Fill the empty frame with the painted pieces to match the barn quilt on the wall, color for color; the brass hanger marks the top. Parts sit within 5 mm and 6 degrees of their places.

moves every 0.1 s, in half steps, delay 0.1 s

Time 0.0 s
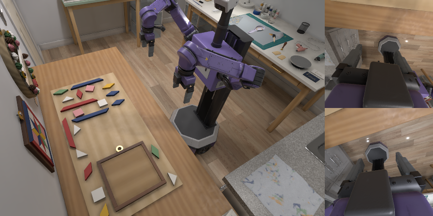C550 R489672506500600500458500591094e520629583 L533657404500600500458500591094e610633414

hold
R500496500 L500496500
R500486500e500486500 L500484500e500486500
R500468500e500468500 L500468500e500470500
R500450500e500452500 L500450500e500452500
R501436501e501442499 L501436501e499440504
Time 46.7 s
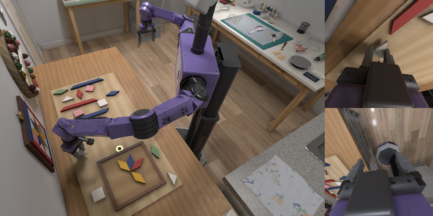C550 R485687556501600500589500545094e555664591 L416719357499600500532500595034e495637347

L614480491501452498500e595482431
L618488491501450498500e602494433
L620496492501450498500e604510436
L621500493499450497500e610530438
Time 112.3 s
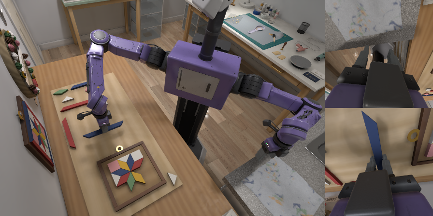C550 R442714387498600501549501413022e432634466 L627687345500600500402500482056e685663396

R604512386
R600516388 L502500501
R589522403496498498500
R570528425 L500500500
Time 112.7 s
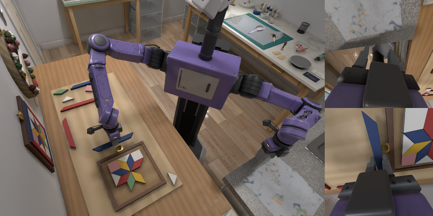C550 R457716369499600501549501413022e436628443 L627687345500600500402500482056e685663396

R545524453
hold
R509506491
hold
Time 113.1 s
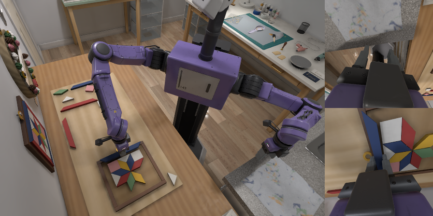C550 R466719360499600500550500414022e441629432 L627687345500600500402500482056e685663397

hold
hold
R500508500
R500514500
R501516498
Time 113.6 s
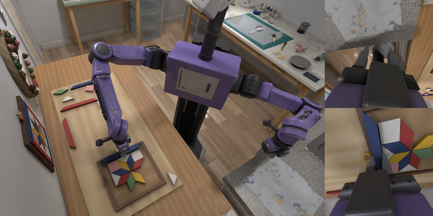C550 R466720359500600499550499414022e441629432 L627687345500600500402500482056e685663396

R501514494
hold
R502506496
R500508500
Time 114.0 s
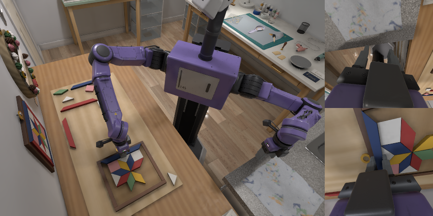C550 R466722359500600499550499413022e441630430 L627687345500600500402500482056e685663396

R500510500
hold
R500504500
hold
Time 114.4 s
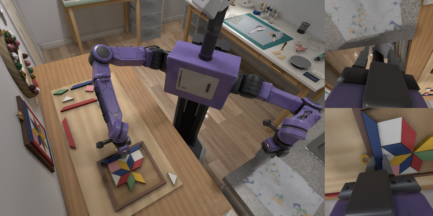C550 R466723359500600499550499414022e441631430 L627687345500600500402500482056e685663396

hold
hold
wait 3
R502500501500498500510
R501500503500498500507
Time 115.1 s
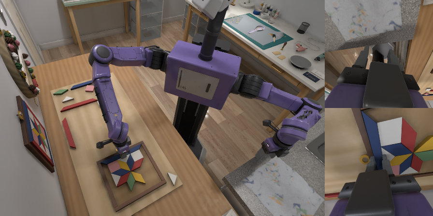C550 R466724359500600499550499414023e441631430 L627687345500600500402500482056e685663396

hold
hold
R500500500
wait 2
R500480500
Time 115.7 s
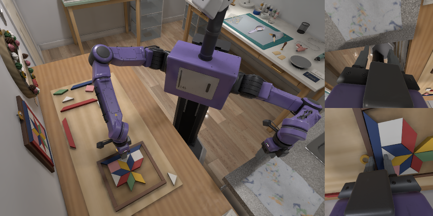C550 R467724359500600499551499414029e441631430 L627687345500600500402500482056e685663396

R498462504500500500533
R488450525
R474454554
R456464587
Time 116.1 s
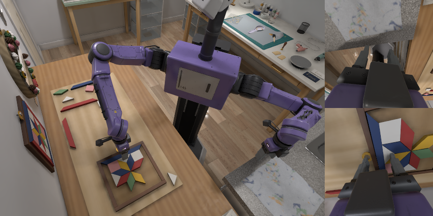C550 R466718360500600499551499414062e441629432 L627687345500600500402500482056e685663396

R442476612
R437486627
R433492634503498499500
R434496637
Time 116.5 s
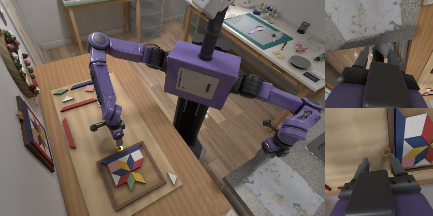C550 R457714377500600498551499414062e435628450 L627687345500600500402500482056e685663396

R434500637e485618675
R443502628502498501500e501682669
R450506618e529718647
R452506614502498501500e556702629
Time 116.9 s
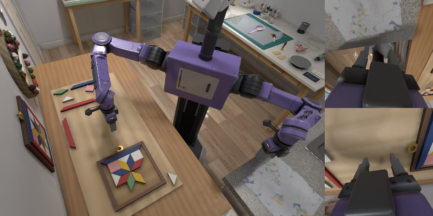C550 R447714397500600498552499415062e431644477 L627687345500600500402500482056e685663396

R445506620
R437506632
R432506641
R430510646
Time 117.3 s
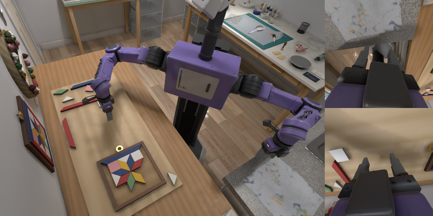C550 R439715415501600498553498415062e441672497 L627687345500600500402500482056e685663397

R428512645
R434520632
R444526611504498502500
R462526579
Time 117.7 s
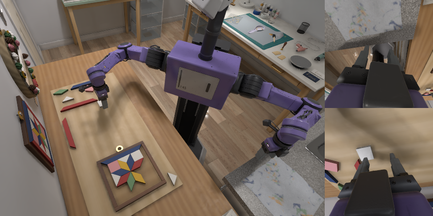C550 R428717436500600498553498415062e456678513 L627687345500600500402500482056e685663397

R477520549
hold
hold
hold
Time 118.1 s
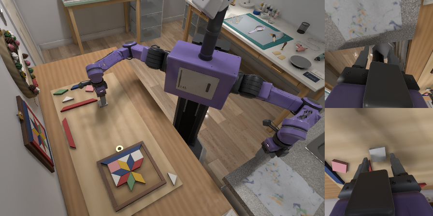C550 R424720444500600499554499416062e463678518 L627687345500600500402500482056e685663397

hold
R500516500
R498530499
R498538499
R500534500501502498500
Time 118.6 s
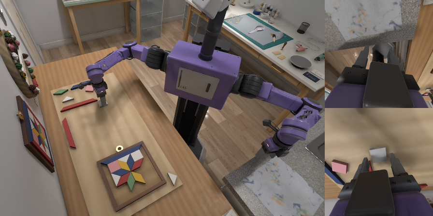C550 R424721444500600499554499416062e463678518 L627687345500600500402500482056e685663397

R500524500
hold
hold
R500500500499500502460
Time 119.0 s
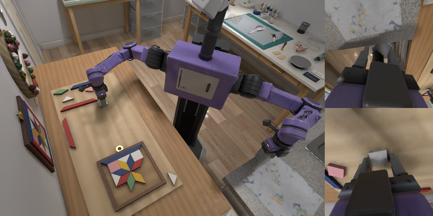C550 R424726444500600500553499415062e463680518 L627687345500600500402500482056e685663397

R500500500499500502460
R500500500500500500460
R500500500500500500490
R500500500500500500490
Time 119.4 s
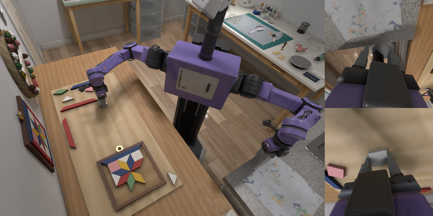C550 R424726444500600499553499415048e464680518 L627687345500600500402500482056e685663397

R500498500500500500490
hold
hold
R500500500
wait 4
R500480500
R502462496500502500500
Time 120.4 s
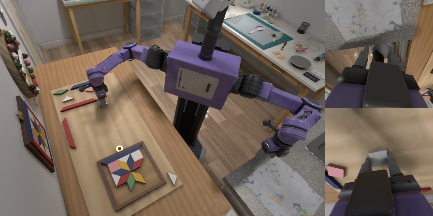C550 R424726444500600499553499415048e463680518 L627687345500600500402500482056e685663397

R511444472500514500500
R523442442500530500500
R536450406500542500500
R546466378500548500500
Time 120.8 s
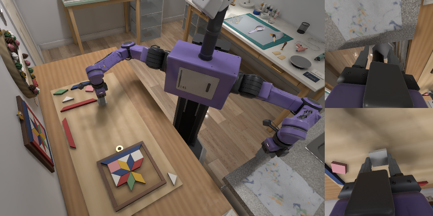C550 R426718440500600499545499411048e460678516 L627687345500600500402500482056e685663397

R553478361501548498500
R555488353500550500500e407488384
R558492352498550499500e410464379
R556494356497548501500e411416380
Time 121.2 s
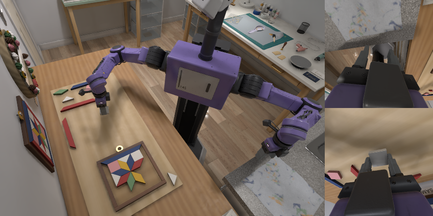C550 R434715418500600501521501402048e446677502 L627687345500600500402500482056e685663397

R546496382497540501500e426382396
R527496416497530501500e447338421
R517498442498526499500e472298433
R515498451496522498500e491312431
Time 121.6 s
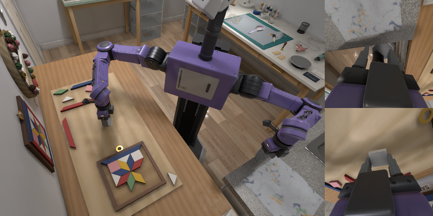C550 R441714400499600501501501400048e433661485 L627687345500600500402500482056e685663397

R520500450497522496500
R525502443497520496500
R533502418496526498500
R542502389498534499500 L500500500
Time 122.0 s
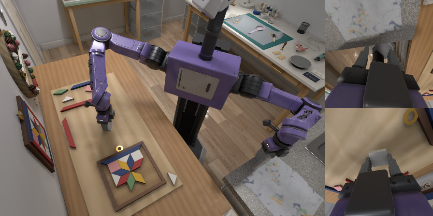C550 R443714393499600501489501401048e432635474 L627687345500600500402500482056e685663396

R552502365498542499500
R560502351496546498500
R565502347496548498500
R565502347496550498500
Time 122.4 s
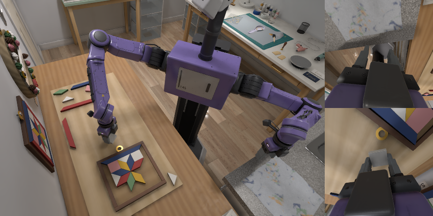C550 R450714374498600501468501405048e435626452 L627687345500600500402500482056e685663397

R561504350496550498500
R561504350496550498500
R561506350496550498500
R562508348496550498500
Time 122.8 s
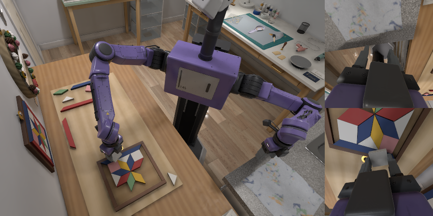C550 R459714351499600501444500417048e443626429 L627687345500600500402500482056e685663397

R562512348496550498500
R560516352496550498500
R554522370496548498500
R542530394497544501500
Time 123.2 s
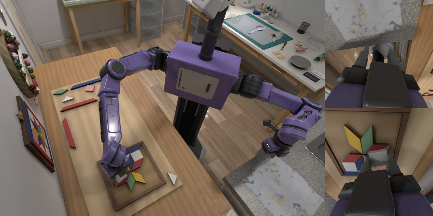C550 R468716328499600501424500435048e458633409 L627687345500600500402500482056e685663397

R529526432497532501500
hold
hold
R500502496498502499500
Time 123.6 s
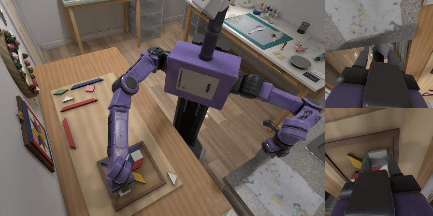C550 R473719317499600501414500449048e471643398 L627687345500600500402500482056e685663397

hold
hold
hold
R499508502
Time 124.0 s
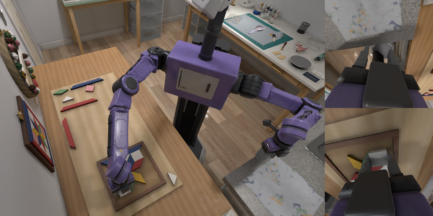C550 R473720316499600500414500450048e472644398 L627687345500600500402500482056e685663397

R498516504
R497520505
R500520504
R500516504
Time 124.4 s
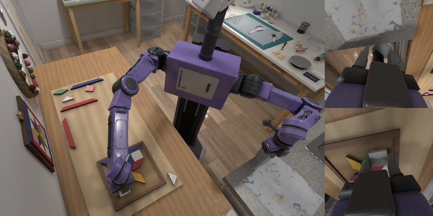C550 R473722317499600500414500450048e471644398 L627687345500600500402500482056e685663397

hold
R501506503
R501502503500500500510
R502502501500500500507
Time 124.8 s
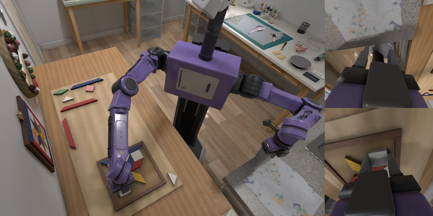C550 R473723317499600500414500450048e471645398 L627687345500600500402500482056e685663397

R500500500
hold
hold
hold
R500480500
